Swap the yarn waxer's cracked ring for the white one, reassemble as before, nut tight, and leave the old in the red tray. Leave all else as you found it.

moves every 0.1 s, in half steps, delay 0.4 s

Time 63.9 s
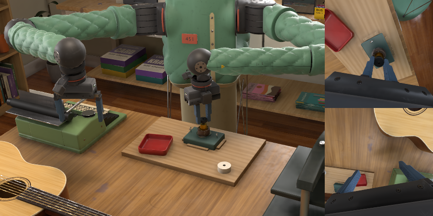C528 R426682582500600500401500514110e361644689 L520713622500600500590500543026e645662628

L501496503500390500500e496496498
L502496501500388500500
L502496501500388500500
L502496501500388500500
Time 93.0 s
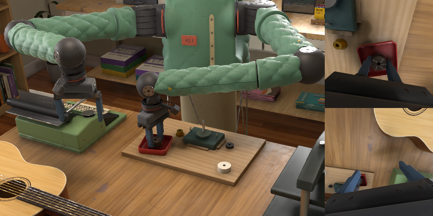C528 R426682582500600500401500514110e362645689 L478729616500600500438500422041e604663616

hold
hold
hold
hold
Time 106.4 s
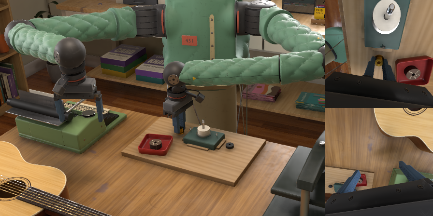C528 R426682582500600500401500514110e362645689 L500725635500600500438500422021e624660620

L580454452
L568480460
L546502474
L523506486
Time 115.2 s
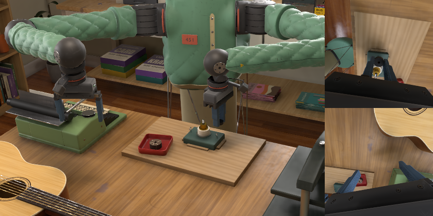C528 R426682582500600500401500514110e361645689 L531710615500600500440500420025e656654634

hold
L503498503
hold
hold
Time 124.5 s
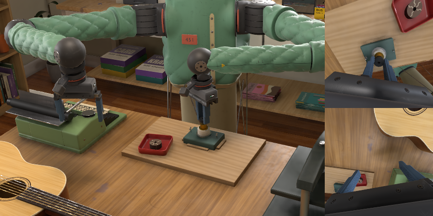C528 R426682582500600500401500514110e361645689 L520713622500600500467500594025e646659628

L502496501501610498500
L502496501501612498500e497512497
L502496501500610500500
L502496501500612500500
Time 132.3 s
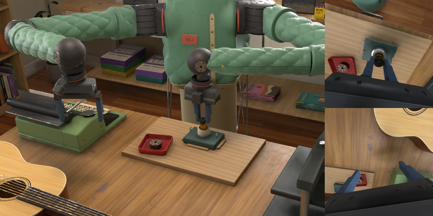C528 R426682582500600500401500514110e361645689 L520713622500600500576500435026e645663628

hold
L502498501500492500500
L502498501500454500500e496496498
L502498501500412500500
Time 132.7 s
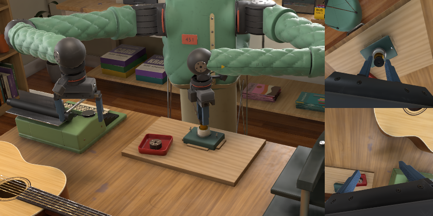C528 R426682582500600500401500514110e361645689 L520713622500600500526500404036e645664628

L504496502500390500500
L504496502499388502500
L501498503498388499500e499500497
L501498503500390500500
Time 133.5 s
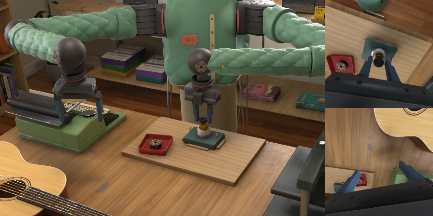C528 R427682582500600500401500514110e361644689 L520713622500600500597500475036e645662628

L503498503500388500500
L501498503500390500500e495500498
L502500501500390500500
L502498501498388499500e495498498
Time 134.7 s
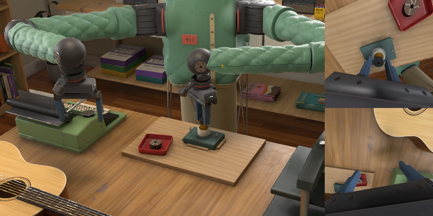C528 R426682582500600500401500514110e361645689 L520713622500600500436500577036e646658628

L501498503499390502500
L502496501499390502500e498500499
L502496501500388500500
L501496503500398500500
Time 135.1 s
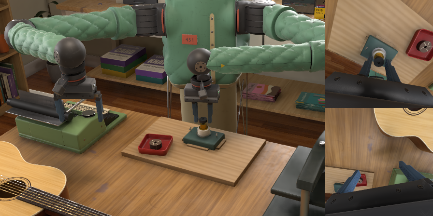C528 R426682582500600500401500514110e361645689 L520713622501600500400501504036e645657628

L501498503500434500500
L504498502499474502500
hold
L502498501500500500464
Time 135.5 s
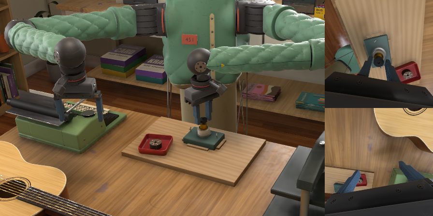C528 R426682582500600500401500514110e361645689 L520713622500600500429500430036e645656628

L501496503
hold
hold
hold
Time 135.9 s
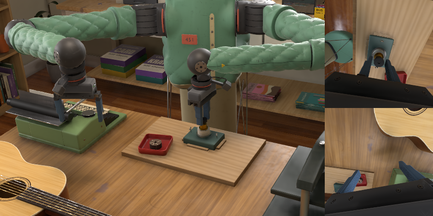C528 R426682582500600500401500514110e361645689 L520713622500600500445500416036e646656628

hold
L501496503500548500500e493506497
L501496503500594500500
L501496503500610500500e499510497
L501496503500610500500
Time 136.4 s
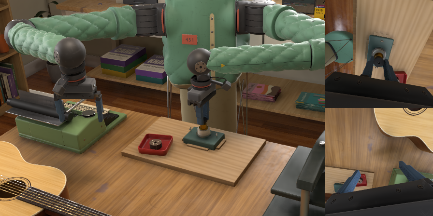C528 R426682582500600500401500514110e361645689 L520713622500600500445500417027e645656628

L501496503500610500500
L501496503500610500500e493514497
L501496503500614500500
L501496503500614500500e493512497
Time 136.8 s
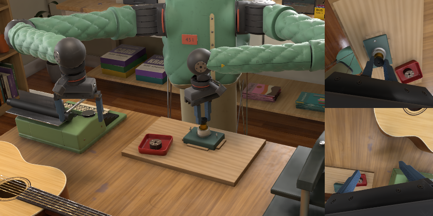C528 R426682582500600500401500514110e361645689 L520713622500600500409500458027e646656628

L501496503500614500500
L501496503500612500500e493510497
L501496503500610500500
L501496503500612500500e493512497
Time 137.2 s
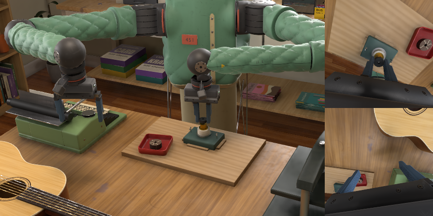C528 R426682582500600500401500514110e361645689 L520713622500600500408500538027e646658628

L501496503500612500500
L501496503500610500500e493512497
L501496503500610500500
L501496503500610500500e495506498
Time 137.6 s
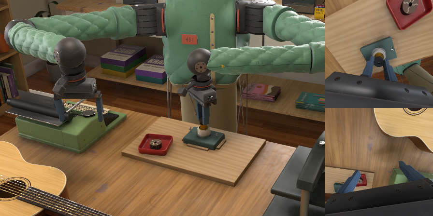C528 R426682582500600500401500514110e361645689 L520713622500600500478500598027e645660628

L501496503500610500500
L501496503500610500500
L501496503500612500500e499510497
L501496503500610500500
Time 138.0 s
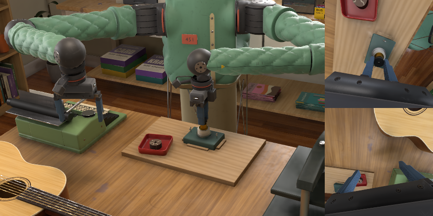C528 R426682582500600500401500514110e361645689 L520713622500600500549500587027e645661628

L501496503500610500500
L501496503500610500500e495514498
L501496503500612500500
L501496503500612500500e496506498
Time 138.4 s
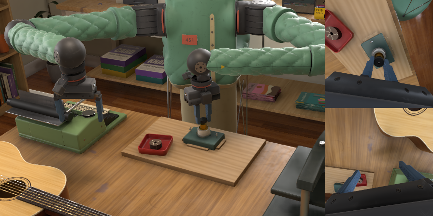C528 R426682582500600500401500514110e361644689 L520713622500600500599500512027e645662628

L501496503500612500500
L501496503500602500510
L501496503500564500500
hold
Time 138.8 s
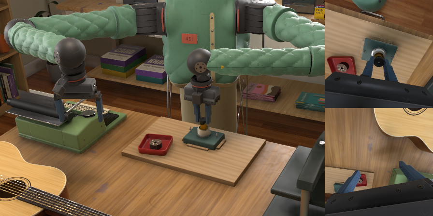C528 R426682582500600500401500514110e361645689 L520713622500600500576500435027e645663628

hold
L502498501500492500500
L502498501500456500500e496498498
Re507500488 L504498502499418502500
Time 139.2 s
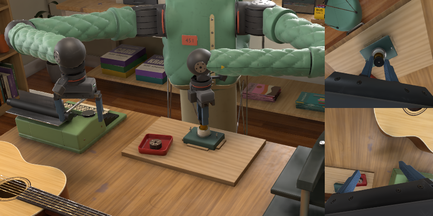C528 R426682582500600500401500514110e361645689 L520713622500600500525500403037e645664628

L504498502499400502500
L501496503500398500500
L501500503500394500500
L502496501500396500500
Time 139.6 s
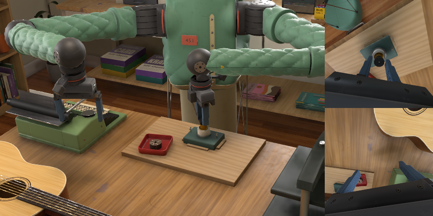C528 R426682582500600500401500514110e361645689 L519713622500600500546500411037e645662628

L504496502500396500500e498498499
L502496501500396500500
L501496503500396500500
L501498503500394500500e495500498
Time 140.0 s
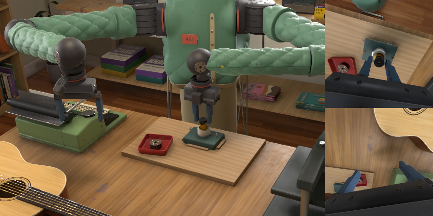C528 R426682582500600500401500514110e361645689 L520713622500600500595500469037e645663628

L502498501500398500500
L502498501500396500500
L501498503500396500500
L501498503498396499500e495496498
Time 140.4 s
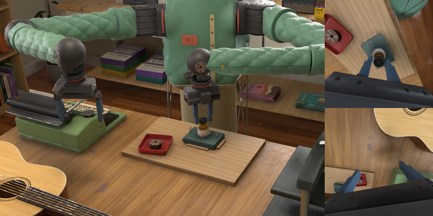C528 R426682582500600500401500514110e361645689 L520713622500600500589500545037e645661628

L502498501498396499500
L502496501499398502500
L503496503499396502500e498500499
L503498503500396500500
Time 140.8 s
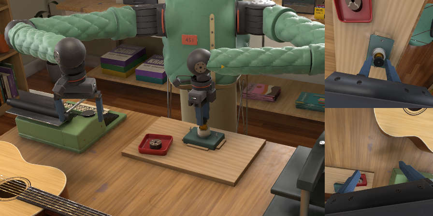C528 R426682582500600500401500514110e361645689 L520713622500600500541500591037e645661628

L502496501500396500500
L502498501500396500500e495500498
L502498501499394502500
L501498503499402502500
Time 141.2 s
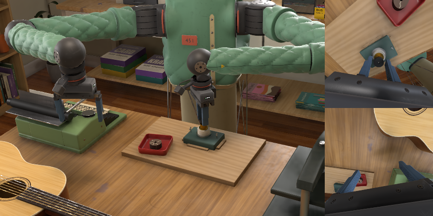C528 R426682582500600500401500514110e361645689 L520713622500600500455501589037e645659628

L503498503500440500500
hold
hold
L502498501500500500463
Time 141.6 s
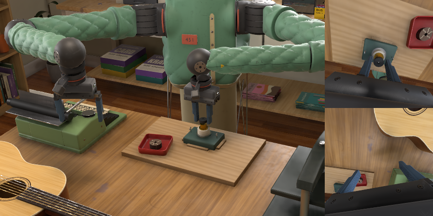C528 R426682582500600500401500514110e361645689 L520713622500600500405500531037e645658628

hold
hold
hold
hold
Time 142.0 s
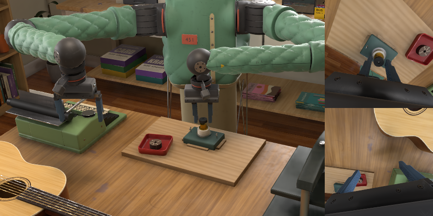C528 R426682582500600500401500514110e361645689 L520713622501600500401501515037e645658628

hold
L501498503500542500500e501504498
L501498503500584500500
L501498503500600500500
L501498503502600501500e495512498
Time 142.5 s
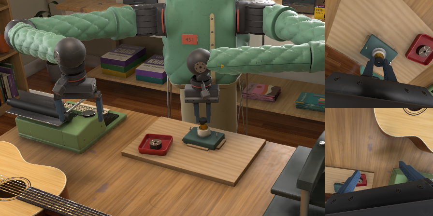C528 R426682582500600500401500514110e361645689 L520713622501600500401501514025e645658628

L501498503502598501500
L501498503500598500500
L501498503500602500500e495508498
L501498503500602500500
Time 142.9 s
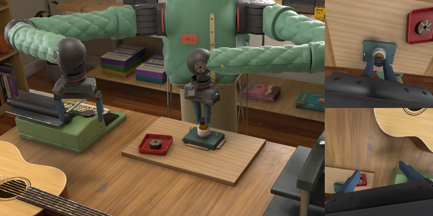C528 R426682582500600500401500514110e361645689 L520713622500600500426501568025e645659628

L501498503500600500500
L501498503500598500500
L501498503500600500500e495508498
L501498503500600500500
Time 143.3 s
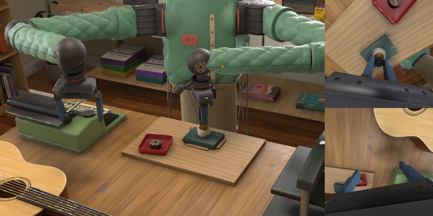C528 R426682582500600500401500514110e361645689 L520713622500600500502500600025e645660628

L501498503500600500500
L501498503500600500500e495508498
L501498503500600500500
L501498503500598500500
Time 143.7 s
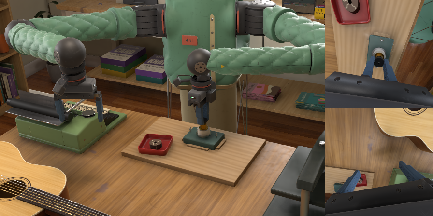C528 R426682582500600500401500514110e361645689 L520713622500600500569500572025e645661628

L501498503500600500500
L501498503500598500500e495508498
L501498503502588501500
L501498503502576501500
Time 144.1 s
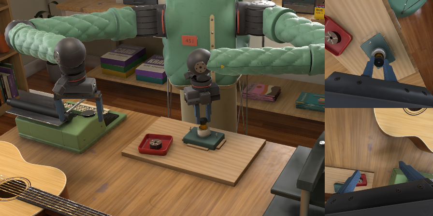C528 R426682582500600500401500514110e361645689 L520713622500600499599500515025e645661628

L501498503500562500500
L501498503500550500500
L502498501500530500500
L501496503500512500500
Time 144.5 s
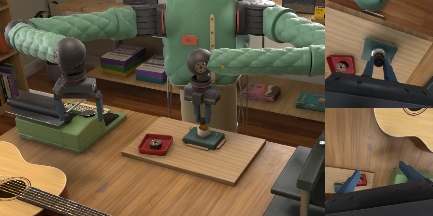C528 R426682582500600500401500514110e361645689 L520713622500600500582500443025e645663628

hold
hold
L501496503500504500520
Le497500497
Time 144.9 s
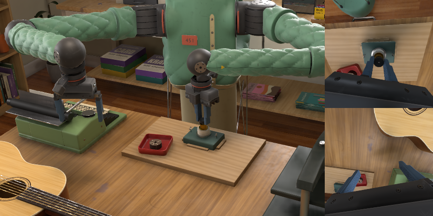C528 R426682582500600500401500514110e361645689 L520713622500600500568500426026e645664628

hold
hold
L504494502
L503476499
L509458504499500502532
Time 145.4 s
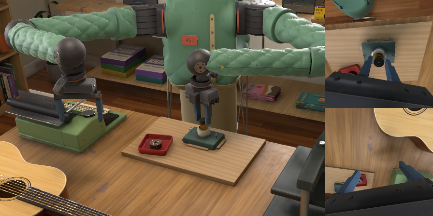C528 R426681582500600500401500514110e361643689 L519713622500600500567500425046e645663627

L521440511
L536426518500498500540
L548418525500498500532e536462522
L548428525500500500500
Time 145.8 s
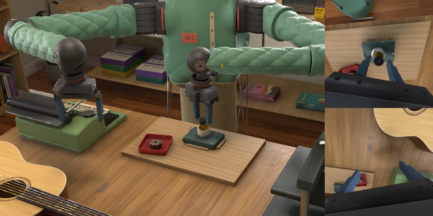C528 R426682582500600500401500514110e361644689 L520711622501600500566500425046e645662628

L540450519
L526470511
L510488507
L503496503
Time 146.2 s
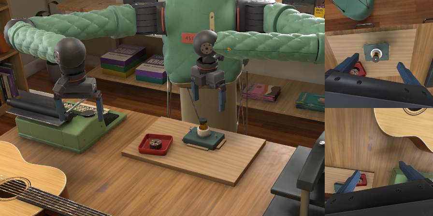C528 R427682582500600500401500514110e361645689 L528695626500600499567500426110e654653633

hold
hold
hold
hold
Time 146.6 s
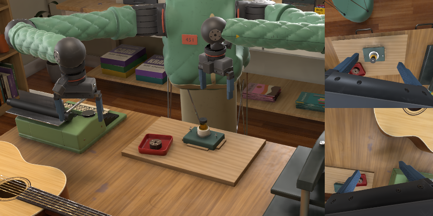C528 R426682582500600500401500514110e361645689 L532690628500600500567500425110e656652634

hold
hold
hold
hold
